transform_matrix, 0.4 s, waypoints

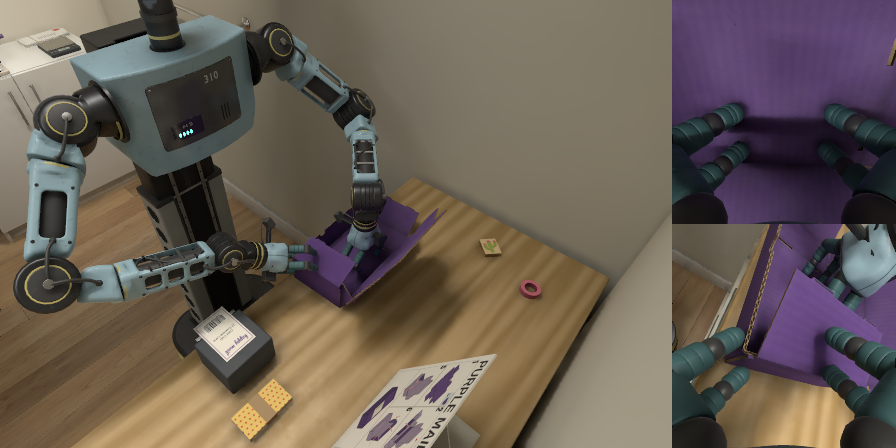R 351 45 73, 23 75 -62, 78 24 58, 59, tips 19 -37 120, 19 38 120, -19 41 121, -19 -38 120. L 417 191 7, 0 0 -100, -7 100 0, 60, tips 19 38 120, 19 -38 120, -19 -38 120, -19 38 120. Base. Camera 864 -390 865, -49 52 -70, 73 68 0
right matrix: -0.580 0.781 0.229 0.351 0.614 0.235 0.753 0.045 0.535 0.578 -0.616 0.073; gripper: 0.059; thumb: 0.019 -0.037 0.120; index: 0.019 0.038 0.120; middle: -0.019 0.041 0.121; ring: -0.019 -0.038 0.120
left matrix: -0.997 -0.075 0.002 0.417 -0.075 0.997 -0.001 0.191 -0.002 -0.001 -1.000 0.007; gripper: 0.060; thumb: 0.019 0.038 0.120; index: 0.019 -0.038 0.120; middle: -0.019 -0.038 0.120; ring: -0.019 0.038 0.120
base: 0.000 0.000 0.000

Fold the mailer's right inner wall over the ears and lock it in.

right matrix: -0.542 0.798 0.264 0.353 0.649 0.198 0.735 0.049 0.534 0.570 -0.625 0.067; gripper: 0.058; thumb: 0.018 -0.036 0.120; middle: -0.019 0.037 0.120; ring: -0.019 -0.038 0.121
left matrix: -0.997 -0.074 0.004 0.416 -0.074 0.997 -0.006 0.191 -0.003 -0.006 -1.000 -0.004; gripper: 0.063; thumb: 0.019 0.038 0.122; index: 0.019 -0.040 0.121; middle: -0.019 -0.040 0.120; ring: -0.019 0.037 0.120
base: 0.001 0.000 0.000
